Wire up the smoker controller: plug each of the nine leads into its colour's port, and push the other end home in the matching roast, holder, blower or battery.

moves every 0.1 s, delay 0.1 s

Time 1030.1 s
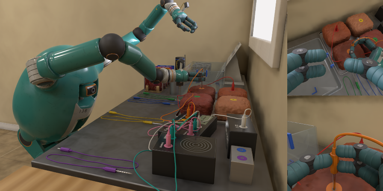C515 R570552529597506522522494403003t500488629i512508631m488509631e472511464 L561497565550566444425500433022t500520630i512481631m488480631e492503645

hold
hold
R500504500
R500509500
R500512500
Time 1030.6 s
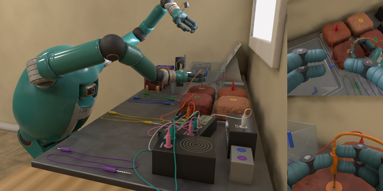C515 R570553529597506522522494403003t500488629i512508631m488509631e473512464 L560497565550566444425500433022t500520630i512481631m488480631e492503645

R500513500
R500515500
R500515499
R500518499
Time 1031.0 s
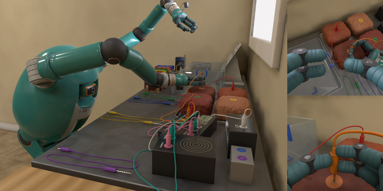C515 R570557529598505522522494403003t500488629i512508631m488509631e474515465 L560497565550566444425500433022t500520630i512481631m488480631e492502645

R500522499
R500521499499500503500
R499519499
R499519498500500503500
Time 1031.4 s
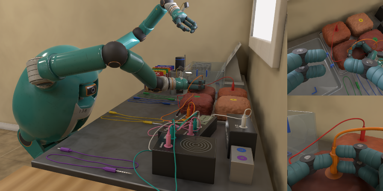C515 R570562529597506522522494403003t500488629i512508631m488509631e474518465 L560497565550566444425500433022t500520630i512481631m488480631e492503645

R499523498
R499524498
R499523498
R499518499
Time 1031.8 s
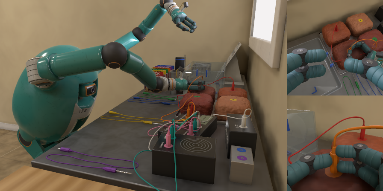C515 R570562529598505521522494403003t500488629i512508631m488509631e475519465 L560497566550566444425500433022t500520630i512481631m488480631e492502645

R499513499500500502500
R500507499500500500500
R500502499
R500501499500500500500
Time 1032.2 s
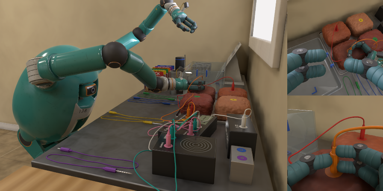C515 R570562529598506521522494403003t500488629i512508631m488509631e475519465 L560497566550566444425500433022t500520630i512481631m488480631e492503645

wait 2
Rt500518487i500485490m500484490
Rt500508494i500495495m500494495
Rt500496500i500507499m500506499
Rt500491502i500511500m500510500
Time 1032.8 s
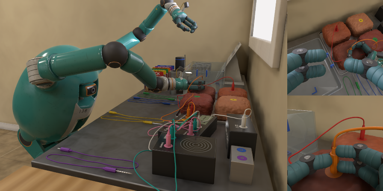C515 R570562529598506521522494403004t500488629i512509631m488509630e474518465 L560497565550566444425500433022t500520630i512481631m488480631e492503645

Rt500491502i500512500m500511500
Rt500492502m500508501
Rt500498499i500503500m500503500
hold
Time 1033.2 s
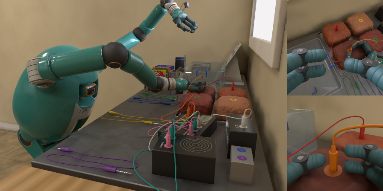C515 R570562528598506521522494403024t500479631i512520630m488519630e474519465 L561497565550566444425500433022t500520630i512481631m488480631e492503645

R495499499i500499500
R487497498t500501500
R477495495
R468494493
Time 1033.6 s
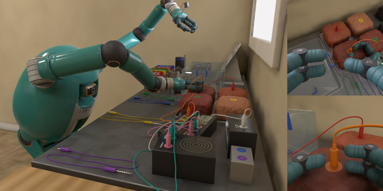C515 R567561528598506521522494403023t500479629i512520630m488520630e474517464 L561497565550566444425500433022t500520630i512481631m488480631e492503645

R464492493
R465488493
R474488495
R488495498
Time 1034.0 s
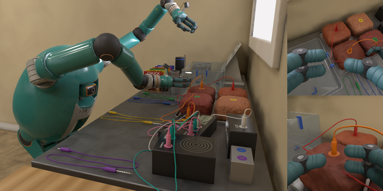C515 R551557524598506521522494403022t500480630i512519630m488520630e469511456 L560497565550566444425500433022t500520630i512481631m488480631e492503645

hold
hold
hold
R487498495502498500500
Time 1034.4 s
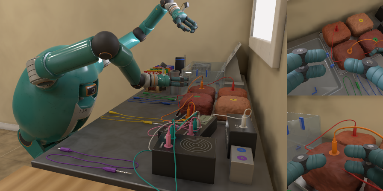C515 R549556524598506521521494403022t500480630i512519630m488520630e468509455 L561497565550566444425500433022t500520630i512481631m488480631e492503645

R474497490504495502500
R468499486508491505500
R466502486513486507500e472501457
R467504486516483510500e465506451
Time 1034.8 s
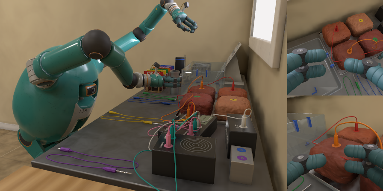C515 R538556520595508532531505405022t500480630i512519630m488520630e463508445 L560497565550566444425500433022t500520630i512481631m488480631e492503645

R470504487516481513500
R474504489515480515500
R476504489514480516500
R478504490512481518500
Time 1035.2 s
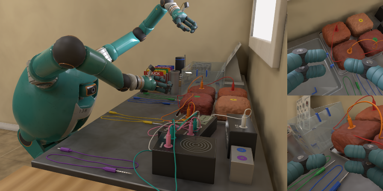C515 R526557515582515556550531419022t500480630i512519630m488520630e447513425 L560497565550566444425500433022t500520630i512481631m488480631e491502645

R479505490509482519500
R481505490507483521500
R481505490504483523500
R480503491501484524500
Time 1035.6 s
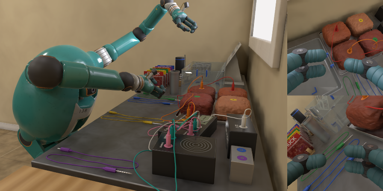C515 R515560511554527579554561442022t500480630i512519630m488520630e433525413 L560497565550566444425500433022t500520630i512481631m488480631e492502645

R480502492499486525500
R480503494495487526500e506483505 Le500501500
R480504495492489526500e511478509
R481503495488492525500e512475511
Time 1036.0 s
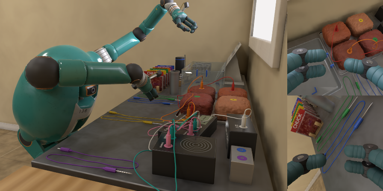C515 R506561507523546586538577448022t500480630i512519630m488520630e432526412 L560497565550566444425500433022t500520630i512481631m488480631e492503645

R481504494484495524500
R480504494481498522500
R479504495479501520500
R479505495478504518500
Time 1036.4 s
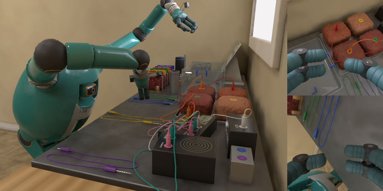C515 R497563504501567574518573434022t500480630i512519630m488520630e436515417 L561497565550566444425500433022t500520630i512481631m488480631e492503645

R478506495476507515500
R477506495475509512500e503468517
R476507494475511509500e501468518
R475508494476513507500e500472517
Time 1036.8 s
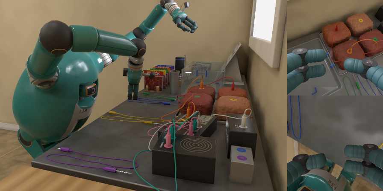C515 R486566501489590543493542410022t500480630i512519630m488520630e439502424 L561497565550566444425500433022t500520630i512481631m488480631e492503645

R473511493476514505500
R473514493478514502500e501483513
R474517493480513500500e505494508
R481520495484511499500e511502506
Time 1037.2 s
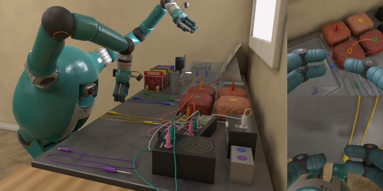C515 R476571497489598515475512404022t500480630i512519630m488520630e439492431 L561497565550566444425500433022t500520630i512481631m488480631e492503645

R489522497489509499500
R495515499494505499500
hold
hold
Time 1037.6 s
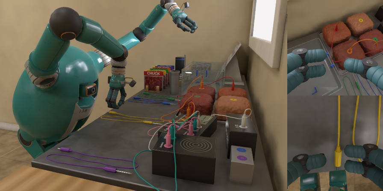C515 R470579495492600498463495407022t500480630i512519630m488520630e443492434 L561497565550566444425500433022t500520630i512481631m488480631e492502645

R500500500
hold
R498502500500501500500
R497503500500502500500
R496504500500502501500
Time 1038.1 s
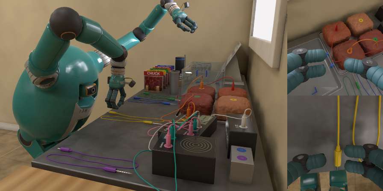C515 R470579495492600498462495408022t500480630i512519630m488520630e443492434 L561497565550566444425500433022t500520630i512481631m488480631e492502645

R496504500500502501500
R496504500500502500500
R497504500501502500500
R496504500501502500500
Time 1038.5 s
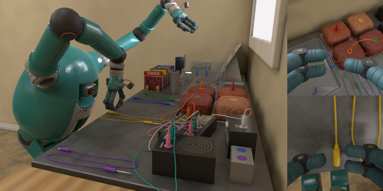C515 R468581495492600498459495409022t500480630i512519630m488520630e443493434 L561497565550566444425500433022t500520630i512481631m488480631e492502645

R496504500500502500500
R496504500500502500500
R497504500500502500500
R498504500
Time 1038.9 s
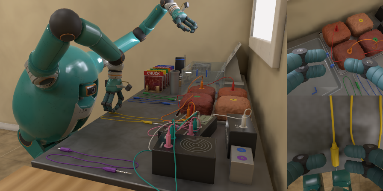C515 R466583495491600499456495410022t500480630i512519630m488520630e443493433 L561497565550566444425500433022t500520630i512481631m488480631e492502645

R499505500
R500505500
R500505500
R500504500
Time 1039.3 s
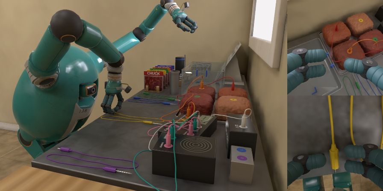C515 R466585495492600499455495411022t500480630i512519630m488520630e444494433 L561497565550566444425500433022t500520630i512481631m488480631e492502645

R500504500
R500505500
R500505500
R500500500
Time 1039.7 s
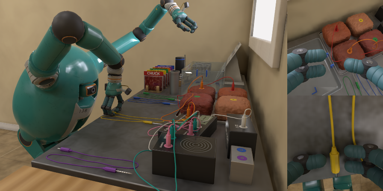C515 R466587495492600499456495411022t500480629i512519630m488520630e445495433 L561497565550566444425500433022t500520630i512481631m488480631e492502645

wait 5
R500500499t500501500i500499500m500499500
R500501499t500504500i500495500m500495500
hold
Rt500504500i500495500m500495500
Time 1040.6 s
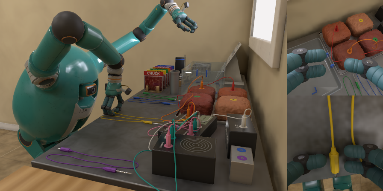C515 R466587495492600499455495411020t500481629i512518630m488519630e445495433 L561497565550566444425500433022t500520630i512481631m488480631e492502645

Rt500503500i500495500m500495500
Ri500496500m500495500
Rt500503500i500496500m500495500
Rt500503500i500496500m500495500
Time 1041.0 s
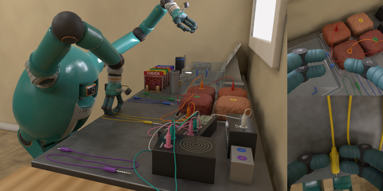C515 R466587495492600499455495411010t500485629i512513630m488513630e445495433 L561497565550566444425500433022t500520630i512481631m488480631e492502645

Rt500498500i500496500m500501500
Rt500503498i500498499m500497498
Rt500511493i500491495m500490494
Rt500519488i500486491m500484491
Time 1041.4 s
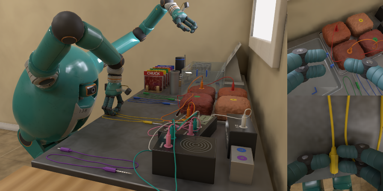C515 R466587495492600499456495411008t500485629i512510630m488511631e445495433 L560497565550566444425500433022t500520630i512481631m488480631e492502645

Rt500515491i500488493m500487493
R500497500t500513492i500489494m500488494
R502485498501499500500t500513492
R505471495504497500500
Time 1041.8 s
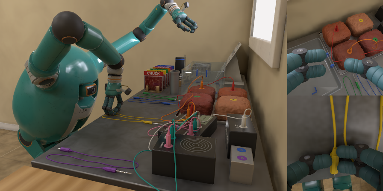C515 R466586495491600499456495411004t500488628i512509630m488509630e445495433 L561497565550566444425500433022t500520630i512481631m488480631e492502645

R510462490510494499500
R515460486516491498500
R518462482519489495500t500515491i500488493m500487493e462512472
R520466480521488492500t500517489i500486492m500485492e462514475
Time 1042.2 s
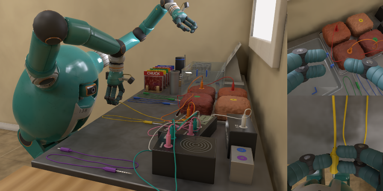C515 R469573492492599509461506408004t500488628i512509630m488509630e433496424 L561497566550566444425500433022t500520630i512481631m488480631e492502645

R521471480521488489500
R521476480521489486500m500485491
R521480480519490483500i500485491m500484491
R521483480517492480500
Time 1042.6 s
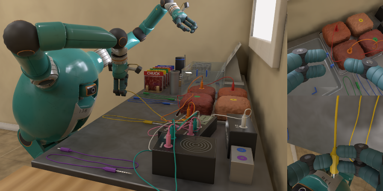C515 R480558483503590543483543411003t500488629i512509630m488509631e417503414 L561497565550566444425500433022t500520630i512481631m488480631e492502645

R520485481515494478500
R520487481513496476500
R521489480511499474500
R522491480508501472500
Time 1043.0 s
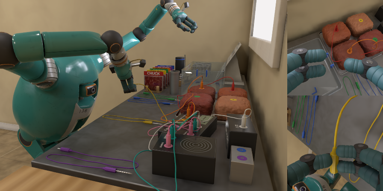C515 R489551475524573564509564424003t500488629i512509631m488509631e406511409 L561497565550566444425500433022t500520630i512481631m488480631e492502645

R521493481504502472500
R521494482501504472500
R522496481499507473500
R523498481497509473500
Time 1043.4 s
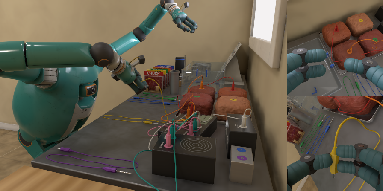C515 R500547467552551568534561429003t500488629i512509631m488509631e397515407 L561497565550566444425500433022t500520630i512481631m488480631e492502645

R524500481493510474500
R524501482491511477500
R519502486493509483500
R513503490494507489500
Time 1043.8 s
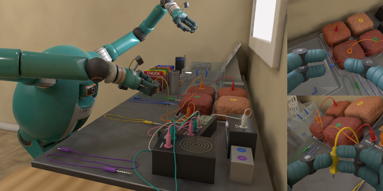C515 R511546459577531556543539419003t500488629i512509631m488509631e394517407 L560497565550566444425500433022t500520630i512481631m488480631e492502645

R511503492495506491500
R510502493495506492500
R511504492494506492500
R515505491493507491500
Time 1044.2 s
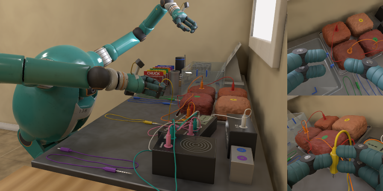C515 R516547455585523547540528413003t500488629i512509631m488509631e396520406 L560497565550566444425500433022t500520630i512481631m488480631e492502645

R518509488492509490500
R520509487490510490500e514528496
R524514485489511490500e518527497
R528520485489512490500e527523500
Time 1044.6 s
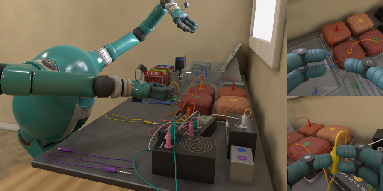C515 R524550449594514532531509405003t500488629i512509631m488509631e400530404 L561497565550566444425500433022t500520630i512481631m488480631e492502645

R527522490490511491500t500518487i500484490m500484490e529520502
R522522495492508494500t500519486m500483489e525516503
R513514498496504497500e515507502
Re506502501
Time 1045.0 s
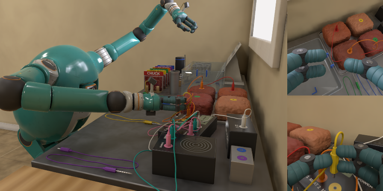C515 R536560444599506516516492402003t500488629i512509631m488509631e412539405 L561497565550566444425500433022t500520630i512481631m488480631e492502645

hold
hold
R499506500500500501500
R498512500500500502500
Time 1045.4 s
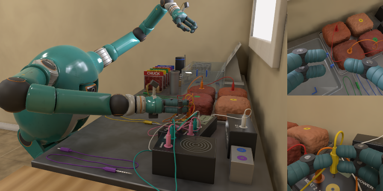C515 R537561444599505515515491402003t500488629i512509631m488509631e413539405 L560497565550566444425500433022t500520630i512481631m488480631e492503645

R498512500
R499508500
R500506500
R501506500
